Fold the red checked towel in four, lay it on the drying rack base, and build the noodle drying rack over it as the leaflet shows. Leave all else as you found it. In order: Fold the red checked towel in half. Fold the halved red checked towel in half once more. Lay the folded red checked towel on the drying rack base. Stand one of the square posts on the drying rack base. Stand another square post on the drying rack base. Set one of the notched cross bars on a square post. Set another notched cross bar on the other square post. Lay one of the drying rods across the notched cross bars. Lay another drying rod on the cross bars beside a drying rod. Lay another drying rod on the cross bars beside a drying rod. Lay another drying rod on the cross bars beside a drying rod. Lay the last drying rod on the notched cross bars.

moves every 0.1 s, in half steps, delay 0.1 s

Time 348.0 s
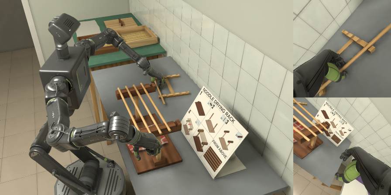C536 R492711440500600499590501543051t515514624i523579625m506579625r490540566l479539559e409695450 L508791678500600499400500497022t515472624i521435626m504435625r487434622l472432609e426702707

Lt500495500i500506500m500505500r500505500l500506500
Lt500496500i500506500m500505500r500505500l500506500
Lt500496500i500506500m500505500r500505500l500506500
Lt500496500i499507499m500505500r500505500l500506500
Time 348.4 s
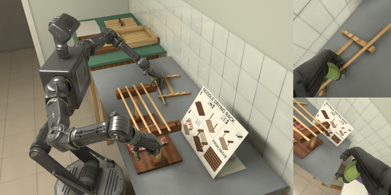C536 R492711440500600499590501543051t515514624i523579625m506579625r490540566l479539559e409695450 L508791678500600499400500497009t515466624i522443626m504442625r487441622l472441609e426702707

Lt500501500i499501499m500505500r500505500l500506500
Lm500505500r500505500
Lt501493498i500505499m500500499r500506500l501504500
Lt501488497i500508498m500500499
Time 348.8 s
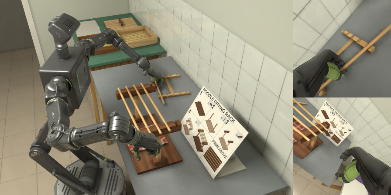C536 R492711440500600499590501543051t515514624i523579625m506579625r490540566l479539559e409695450 L508791678500600499400500497006t515467625i521444625m504448626r487448622l472447609e426702707

L498496500
L498492500r501503499
L498484500r501504498
L498478500i499506498l500501499
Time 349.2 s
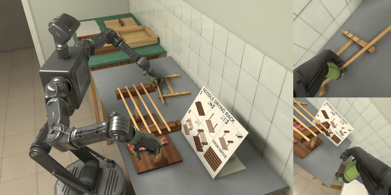C536 R492711440500600499590501543051t515514624i523579625m506579625r490540566l479539559e409695450 L507790678500600499400500497000t516462624i521447625m504447625r488451622l473449610e426702707

L498474500r500501499
L496472500
L498476500m500501499l500499500
L498482502t500494498i500505498
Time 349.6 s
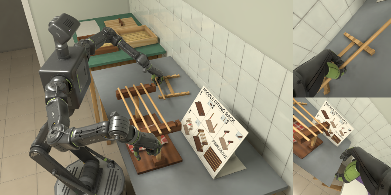C536 R492711440500600499590501543051t515514624i523579625m506579625r490540566l479539559e409695450 L507785677500600499400500497000t516461624i521448625m504447625r488452621l473450609e424700708

L498490502
hold
hold
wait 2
L497490492
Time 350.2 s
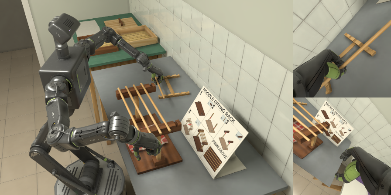C536 R492711440500600499590501543051t515514624i523579625m506579625r490540566l479539559e409695450 L507783678500600499400500497000t515461624i521449625m504448624r488452621l473449609e423700709

L498480482
L499462470502498502500
L500448458500498504500
L501436444500498504500
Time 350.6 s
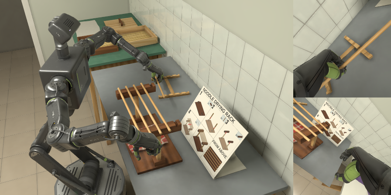C536 R492711441500600499590501543051t515514624i523579625m506579625r490540566l479539559e409695450 L507779674499600500400499497000t515461624i521449625m504448624r488452621l473449609e423699708

L500426436500498504500t499495499
L500422432499498506500e533478487
L500420430499496506500e539476485
L500422432501496506500e540474478
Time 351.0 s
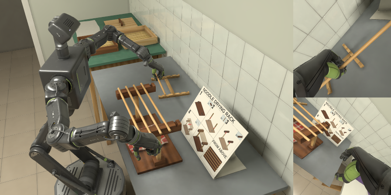C536 R492711440500600499590501543051t515514624i523579625m506579625r490540566l479539559e409695450 L508764661496600499400496495000t515461624i521449625m504448624r488452621l473449609e428696707

L498422430
L498422430498498504500
L500422432499496506500
L500422432499496506500
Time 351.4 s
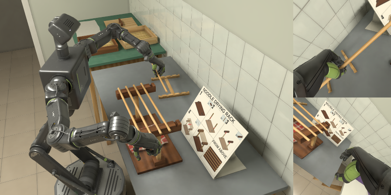C536 R492711440500600499590501543051t515514624i523579625m506579625r490540566l479539559e409695450 L508746643492600499401492492000t515461624i521449625m504448624r488452621l473449609e437690702

L500422432501498506500
L500424432501498506500e548458454
L500426430499496506500e548458448
L499438426e547462442
